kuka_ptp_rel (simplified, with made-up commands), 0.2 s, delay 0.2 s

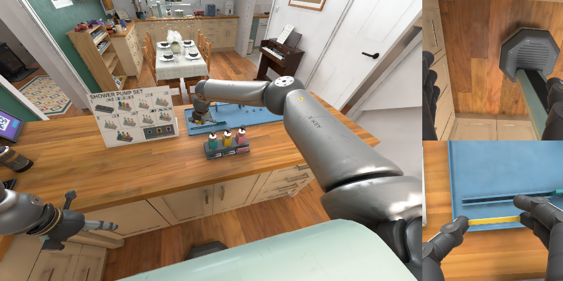R joints 93 12 -111 62 -54 -13 -129, 776 -91 1040, 52 -1 -86, 0 -100 1, 58, tips 0 -37 145, 23 32 146, 0 39 147, -23 92 138. L joints 126 85 -135 143 -83 -6 -123, 299 362 1038, 0 0 -100, 0 -100 0, 126, tips 0 76 145, 23 -74 147, 0 -74 147, -23 -74 147. Torso joints 862. Base. Camera 133 -14 1587, 65 -15 -75, -22 -98 0

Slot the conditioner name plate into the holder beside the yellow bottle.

R: PTP_REL {A1 3.61, A2 6.04, A3 1.84, A4 11.98, A5 -4.99, A6 -1.45, A7 5.39}
R: GRIP(42.8)
R: SET_middle({middle_x 0.0, middle_y 1.7, middle_z -0.1})
R: SET_ring({ring_x 0.0, ring_y -2.1, ring_z 1.0})
L: PTP_REL {A1 -0.02, A2 -0.09, A3 -0.01, A4 -0.03, A5 0.05, A6 0.01, A7 0.04}
